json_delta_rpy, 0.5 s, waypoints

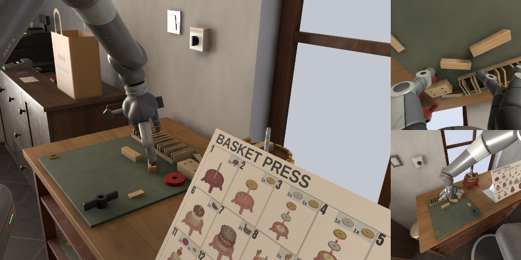R 475 433 870, 20 -2 -98, 10 99 0, 96, tips 0 -61 176, 30 125 157, 0 59 178, -30 125 156. Base. Camera 345 -508 1316, 25 89 -38, 97 -26 3

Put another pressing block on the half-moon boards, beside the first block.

{"arm": {"position": {"x": 0.5, "y": -0.2, "z": -28.6}, "rotation": {"roll": 0.6, "pitch": -0.3, "yaw": 0.0}, "grip": 0.64, "thumb": {"thumb_x": 0.0, "thumb_y": -0.8, "thumb_z": 0.0}, "index": {"index_x": 0.0, "index_y": 0.4, "index_z": -0.4}, "middle": {"middle_x": 0.0, "middle_y": -0.1, "middle_z": 0.0}, "ring": {"ring_x": 0.0, "ring_y": 0.4, "ring_z": -0.4}}}
